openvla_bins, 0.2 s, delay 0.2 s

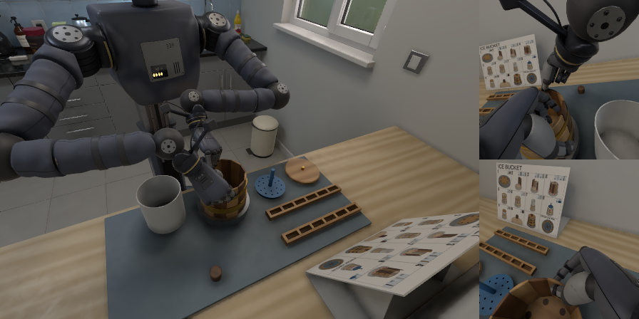R -23 90 630, 38 34 86, 55 67 -50, 0, tips 15 38 125, 16 56 126, 6 45 63, -10 43 56, -22 42 51. L -122 41 676, -23 93 30, -75 -36 56, 37, tips 15 -11 125, 15 -83 126, 6 -43 75, -10 -40 66, -21 -39 59. Base. Camera 1530, 5 -74 -67

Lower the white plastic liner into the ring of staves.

128 128 128 128 128 128 0 127 122 130 127 133 130 128 128 128 128 128 128 128 128 128 129 124 125 128 128 128 98 128 128 128 128 128 128 128 128 128 128 128 128 128 128 128 128 128 128
